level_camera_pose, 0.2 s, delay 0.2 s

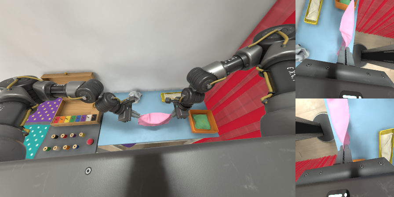R 156 561 244, -19 98 -1, -8 0 100, 2. L -59 546 233, 60 80 4, 3 3 -100, 2. Base. Head -5 57. Camera 838, 0 84 54, 100 0 0
R539640311481598499492500600002 L485636308560580504503503400002 B500500500 E500500

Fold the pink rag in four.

R541639311485599499492500600000 L486638307561579504507500400004 E501500
